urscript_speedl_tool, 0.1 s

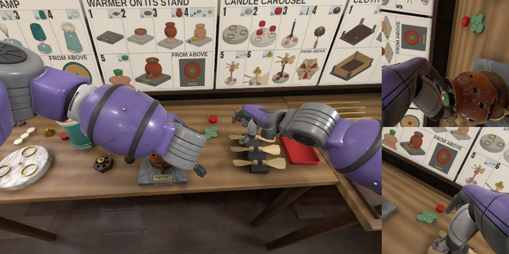R 151 404 349, -28 95 14, -19 -20 96, 39, tips 15 9 124, 14 84 126, 7 43 74, -10 40 66. L -93 406 322, -64 73 24, -32 2 -95, 21, tips 15 -22 124, 15 -72 125, 7 -44 73, -10 -40 65. Base. Head 0 48. Camera 737, 0 74 67, 100 0 0

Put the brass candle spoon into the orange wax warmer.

speedl(in_tool([0.000, 0.000, 0.000, 0.00, 0.00, 0.00]), a=5) # right
rq_move(152) # right
set_thumb([0.000, 0.000, 0.000]) # right
set_index([0.000, 0.000, 0.000]) # right
set_middle([0.000, 0.000, 0.000]) # right
set_ring([0.000, 0.000, 0.000]) # right
speedl(in_tool([-0.055, -0.003, -0.060, 0.00, 0.00, 0.00]), a=5) # left
rq_move(170) # left
set_thumb([0.001, 0.014, 0.002]) # left
set_index([0.000, 0.000, 0.000]) # left
set_middle([0.000, 0.000, 0.000]) # left
set_ring([0.000, 0.000, 0.000]) # left
set_base([0.000, 0.000, 0.00])
set_head([0.00, 0.00])
